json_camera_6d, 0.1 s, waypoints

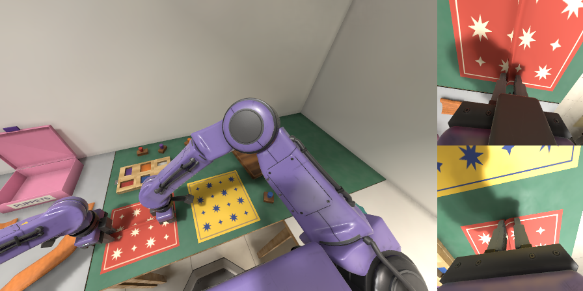R -185 278 574, 0 70 72, 30 68 -66, 20. L -395 326 527, 0 70 72, 31 68 -66, 20. Base. Camera 618, 0 -70 -72
{"right": {"position": [-0.185, 0.278, 0.574], "rotation": [0.953, -0.215, 0.214, 0.304, 0.683, -0.665], "gripper": 0.020}, "left": {"position": [-0.395, 0.326, 0.527], "rotation": [0.951, -0.222, 0.217, 0.310, 0.681, -0.663], "gripper": 0.020}, "base": [0.000, 0.000, 0.000]}

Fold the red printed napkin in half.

{"right": {"position": [-0.184, 0.282, 0.574], "rotation": [0.949, -0.224, 0.220, 0.314, 0.679, -0.664], "gripper": 0.010}, "left": {"position": [-0.394, 0.330, 0.526], "rotation": [0.949, -0.223, 0.221, 0.314, 0.679, -0.663], "gripper": 0.010}, "base": [0.000, 0.000, 0.002]}
